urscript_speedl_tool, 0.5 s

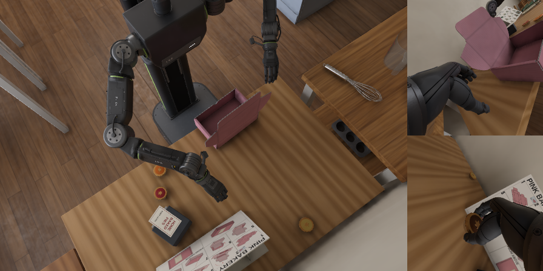R -55 1229 247, -2 99 -12, 85 -4 -53, 42, tips 13 14 104, 18 67 105, 3 69 105, -10 65 102, -23 66 91. L 179 1211 760, -1 91 -42, 1 42 91, 66, tips 12 0 105, 18 -79 105, 3 -79 105, -10 -79 102, -23 -77 91. Base. Camera 2122, -8 93 37, 100 9 0

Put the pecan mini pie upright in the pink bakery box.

speedl(in_tool([0.086, -0.207, -0.018, -0.07, 0.02, -0.58]), a=5) # right
rq_move(172) # right
set_thumb([0.002, 0.003, 0.000]) # right
set_index([-0.001, -0.003, -0.001]) # right
set_middle([0.000, -0.002, 0.000]) # right
set_ring([0.000, 0.000, 0.000]) # right
set_little([0.000, 0.000, 0.000]) # right
speedl(in_tool([0.001, 0.000, -0.001, 0.00, 0.00, 0.00]), a=5) # left
rq_move(47) # left
set_thumb([0.000, 0.000, 0.000]) # left
set_index([0.000, 0.000, 0.000]) # left
set_middle([0.000, 0.000, 0.000]) # left
set_ring([0.000, 0.000, 0.000]) # left
set_little([0.000, 0.000, 0.000]) # left
set_base([0.000, 0.000, 0.000])
